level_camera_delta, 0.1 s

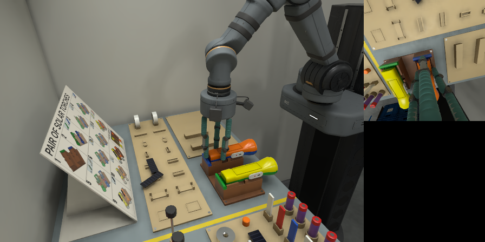R 80 449 611, -4 100 -2, -73 -2 68, 45. Base. Camera 1324, -3 48 88, 100 6 0

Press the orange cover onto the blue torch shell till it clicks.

R501508500500500500492
